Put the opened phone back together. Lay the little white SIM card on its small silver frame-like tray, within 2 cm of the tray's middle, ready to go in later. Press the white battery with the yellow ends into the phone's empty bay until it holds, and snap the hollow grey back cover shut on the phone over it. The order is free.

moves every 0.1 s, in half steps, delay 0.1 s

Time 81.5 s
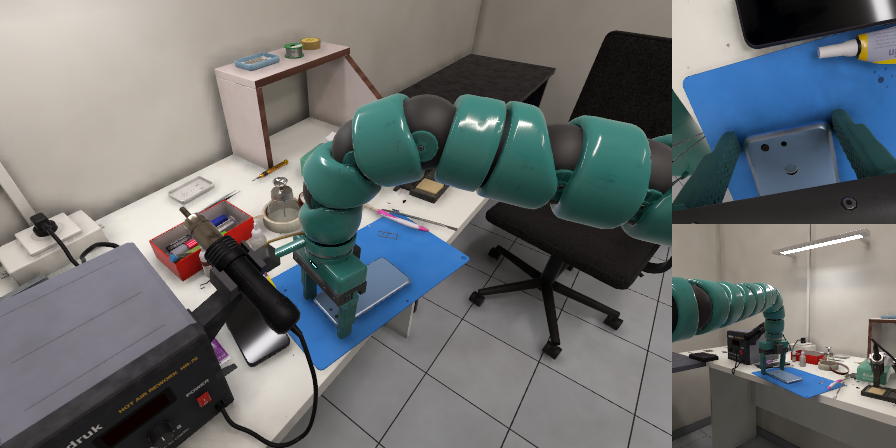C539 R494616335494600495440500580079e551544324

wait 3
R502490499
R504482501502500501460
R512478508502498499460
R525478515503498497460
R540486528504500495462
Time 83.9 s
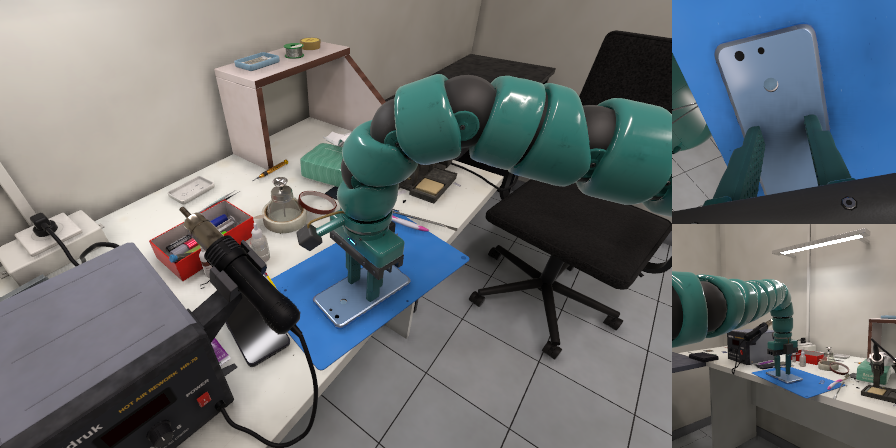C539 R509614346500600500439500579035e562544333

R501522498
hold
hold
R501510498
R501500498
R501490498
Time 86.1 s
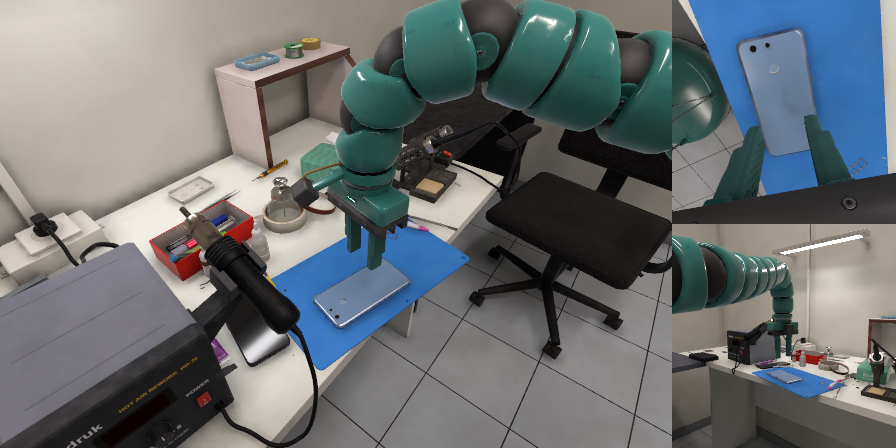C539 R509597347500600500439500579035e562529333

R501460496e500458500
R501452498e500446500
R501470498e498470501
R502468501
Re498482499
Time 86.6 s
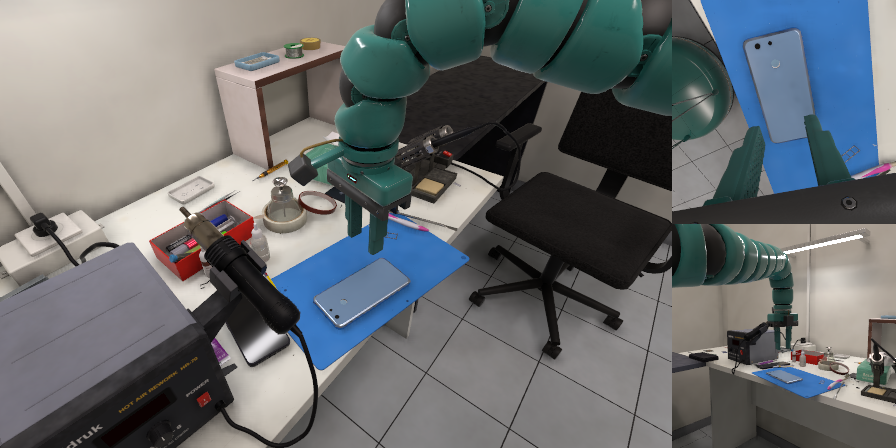C539 R509587346500600500439500579035e562519333

R502474499e498468499
R501472496e500464500
R501476498e500474500
hold
hold
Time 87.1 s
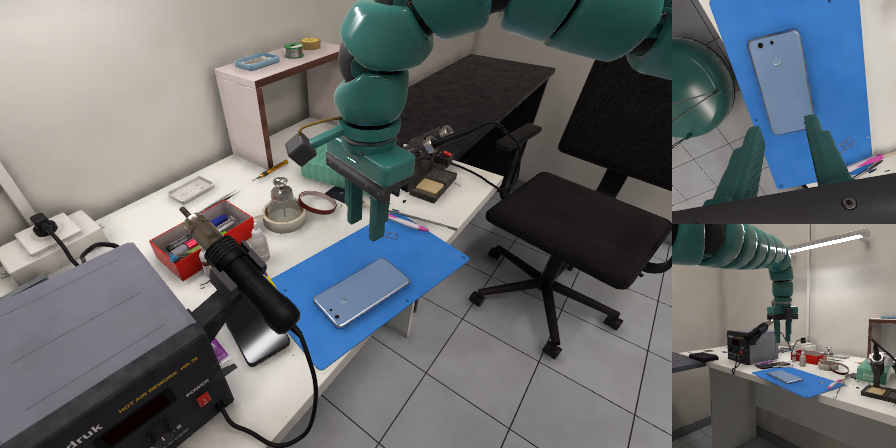C539 R509582346500600500439500579035e562513332

R507502504500510500524
R514508510500522500500
R523518521500542500500
R533526532502558501500
R539532538502568501500
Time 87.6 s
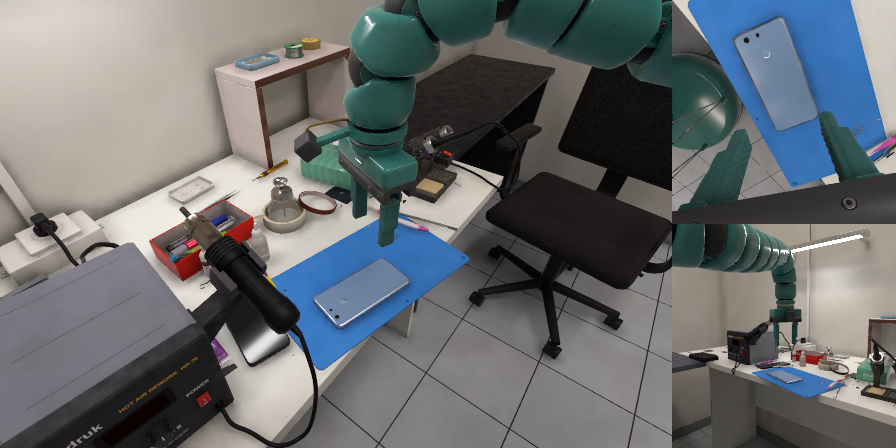C539 R513586350500600500458500591059e564515334

R541534539500572500500e534512533
R544536537498574499500
R542534537500574500500
R539534538499572502500
R541534539500572500500e529500529
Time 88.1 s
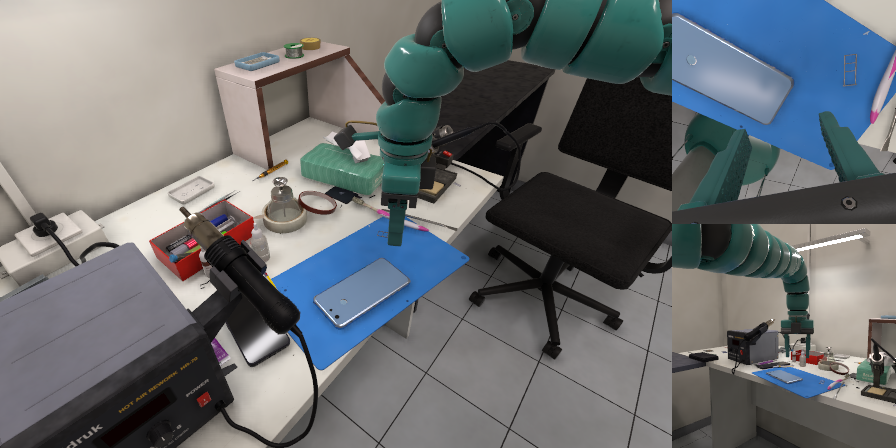C539 R523595361501600500524499597059e573521342

R541534539500572500500e525494530
R540534536500570500500
R530536527500554500500
R522540519502538501500
R508538508502520501500
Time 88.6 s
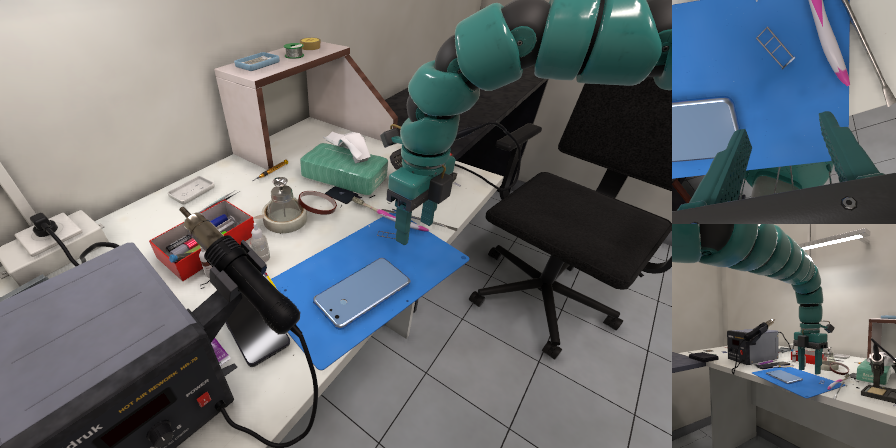C539 R533605370501600499574500568059e580523349

R503536503
R501530498
R501520496
R501508498
R501502498
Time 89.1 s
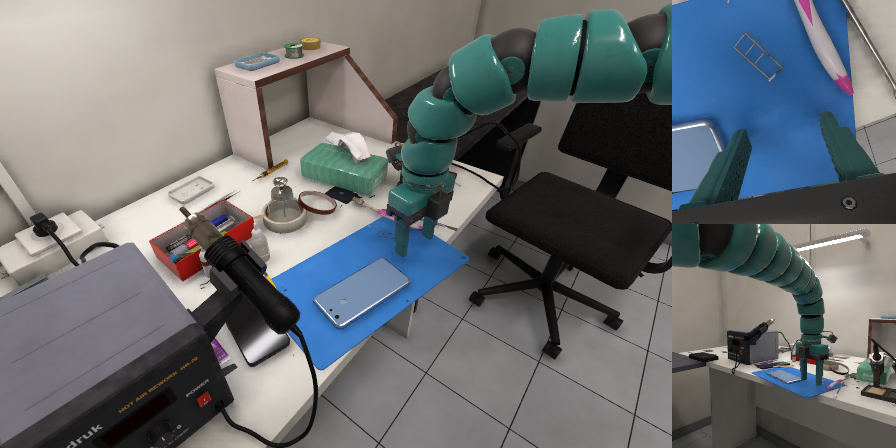C539 R533613371501600500577499563059e580528350

hold
hold
R501506498
R499512498
R499514498
R500512500
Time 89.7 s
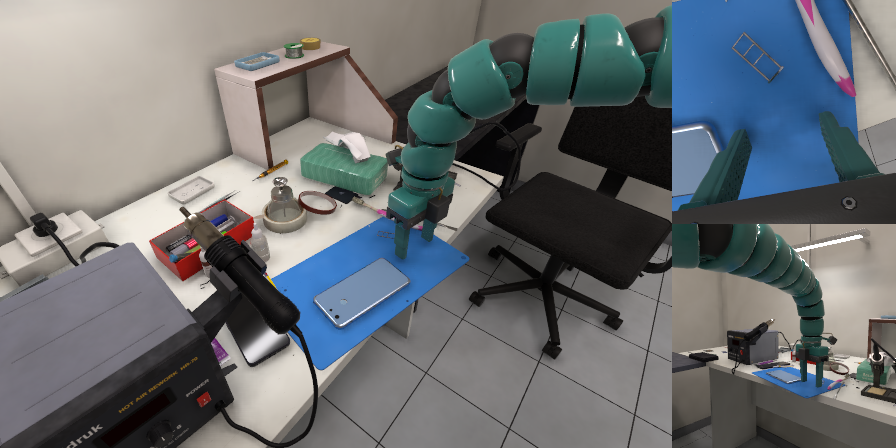C539 R533615371501600500577499564059e579529349

R503508503
R507504506
R510504509
R513504512
R515504513
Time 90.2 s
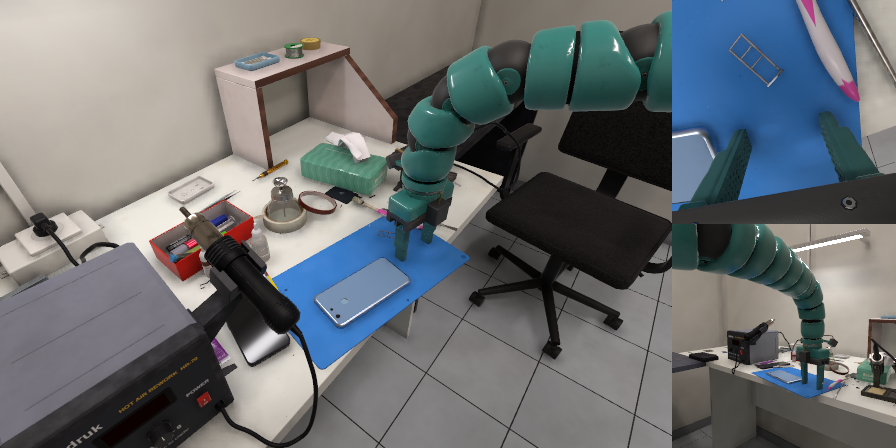C539 R534617372500600500577500564060e580530350

R515504513
R513504512
R513504514
R515504515
R515504513
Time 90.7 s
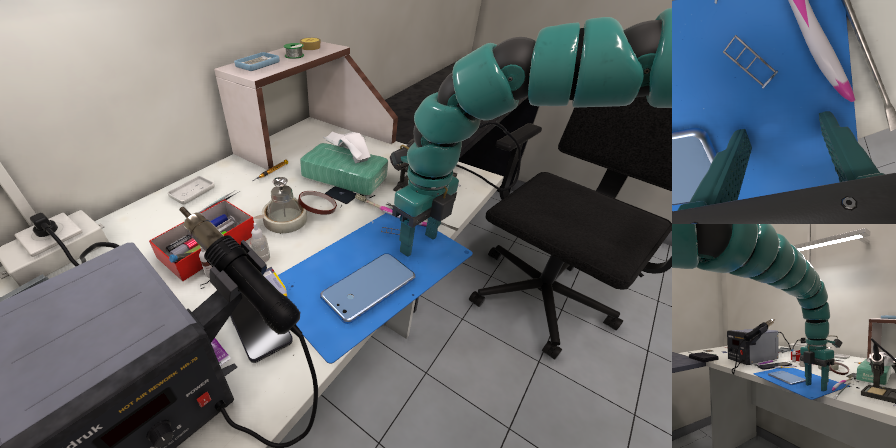C539 R537617375500600500577500564060e582530352

R512504510
R508504508
R507504506
hold
hold
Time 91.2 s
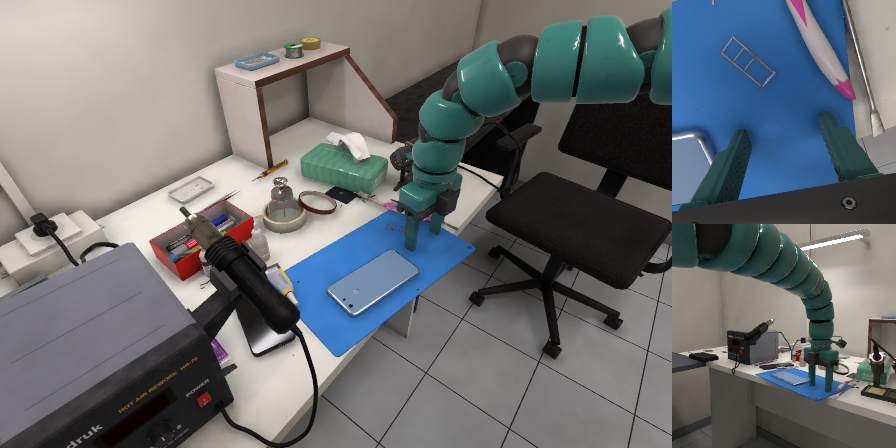C539 R539617378500600500577500564059e583529354

hold
R502504499
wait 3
Re510542494
Re513556491
Re508548488
Re502536486
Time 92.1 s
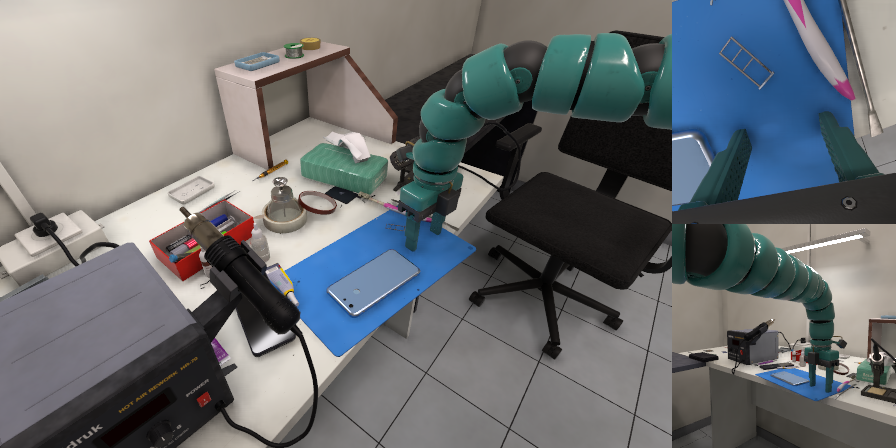C539 R539616378501600500577500564059e585535353

Re500536485
Re497534482
R499504498e492532483
Re488532482
Re490528483
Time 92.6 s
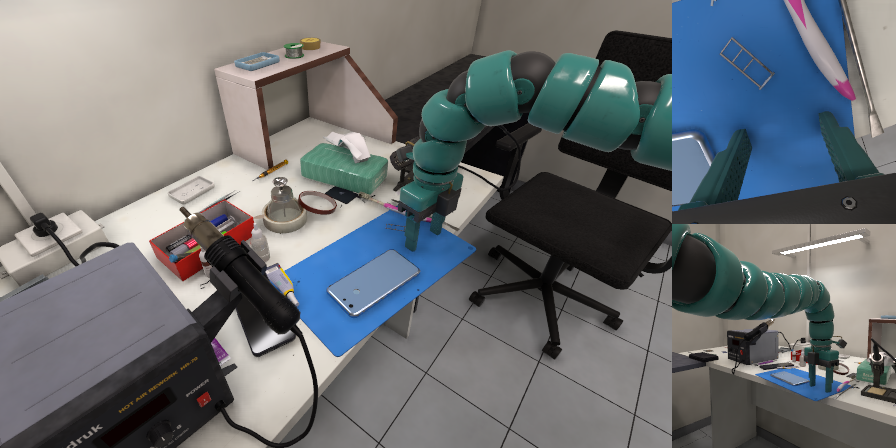C539 R539617378500600500577500564059e585544349

R501504498e490526485
Re490526485
Re489522487
Re487522488
hold
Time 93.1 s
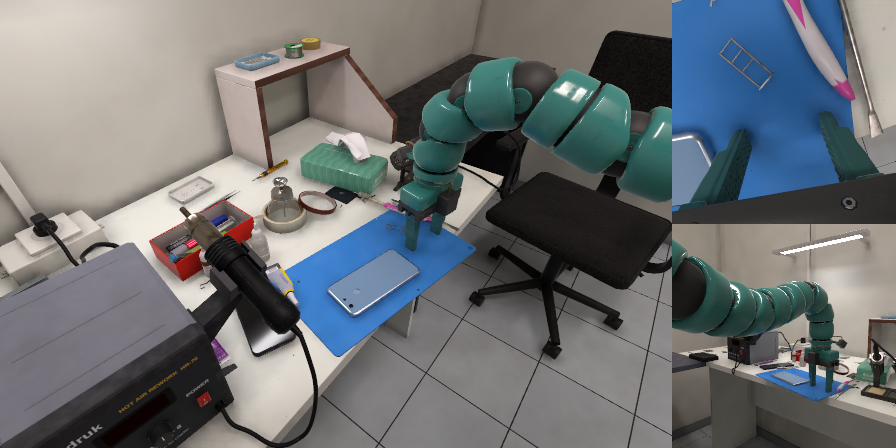C539 R539617378500600500577500563059e583550345

R499500498
R501494498
R505488491e504494493
R511484482502500501500e514494481
R519490470501498502500e519502468
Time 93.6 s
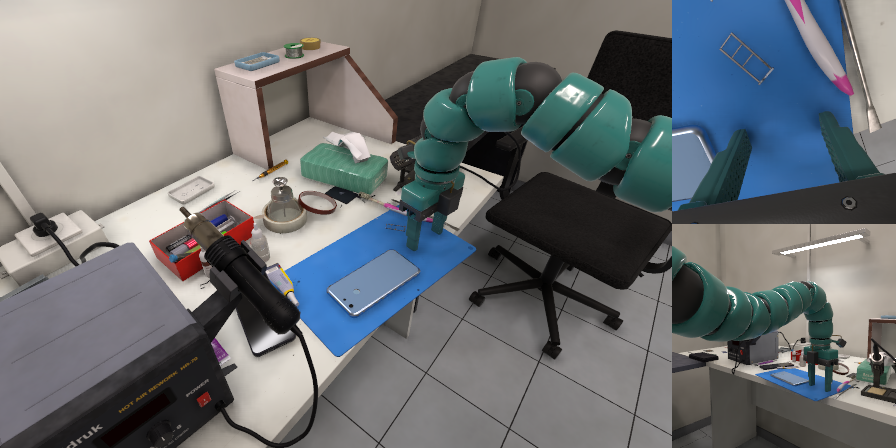C539 R540615377501600500577499563059e582552343

R524494459501498502500e515516440
R526496453503498503500e499528416
R529500450e486534409
R526502460502498501500
R521502471
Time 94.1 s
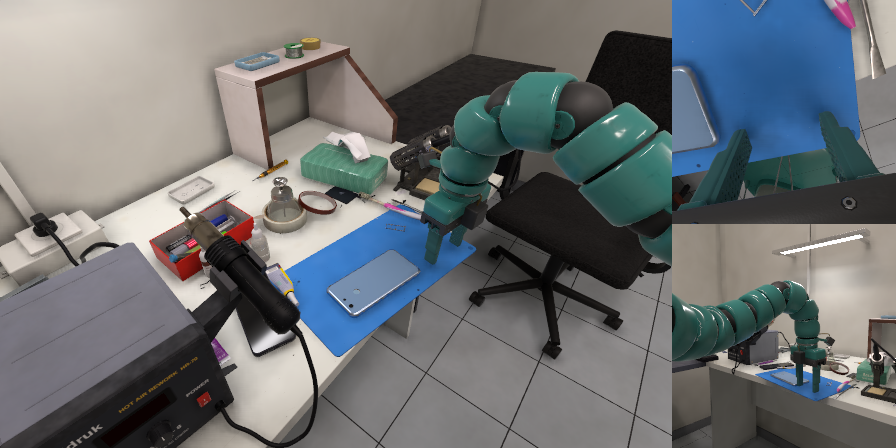C539 R546614366497600502576501565059e583557325

R514502481
hold
hold
hold
hold
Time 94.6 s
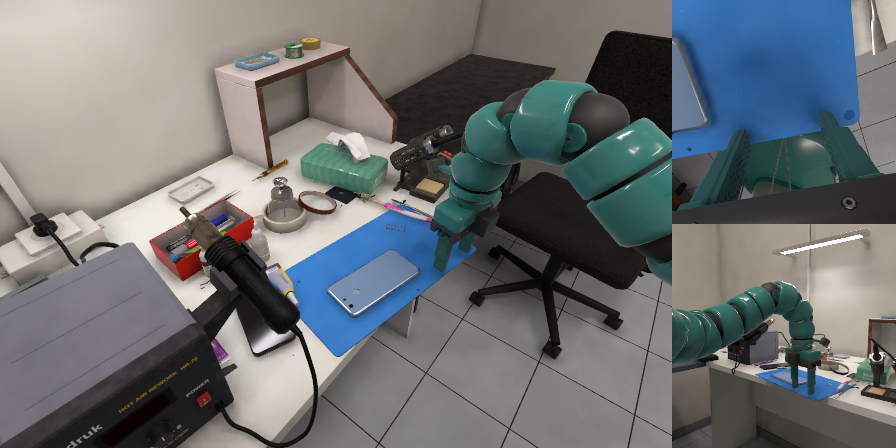C539 R549614363498600503576500565059e582559318

hold
hold
R499498498
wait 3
R498504499
R498510499
R501510498
R502508499
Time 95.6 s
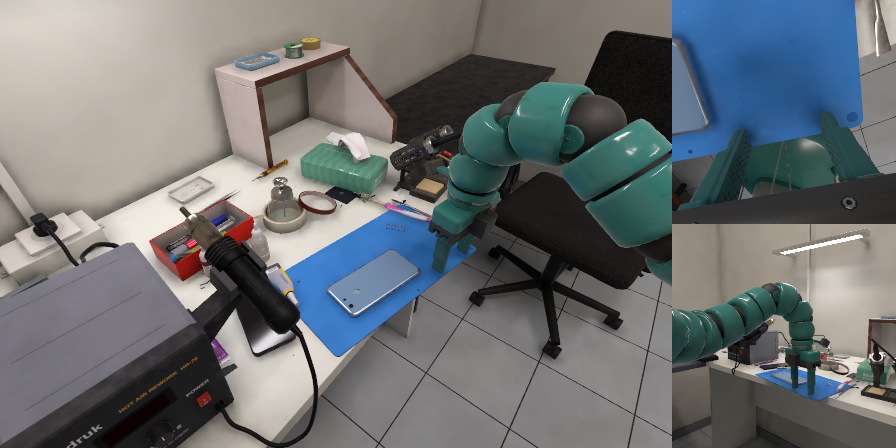C539 R548615363498600503576500565059e582559318

R501506498
R501506498
R501508498
R501508498
hold
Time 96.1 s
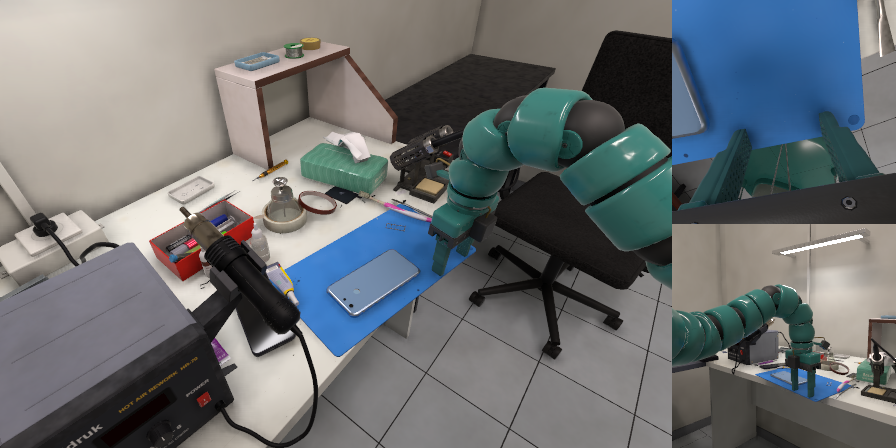C539 R548617363497600503576500565059e583560319

hold
R499506498
R497506495
R496506493
R493508490
R490508485
R486508482
R485508479
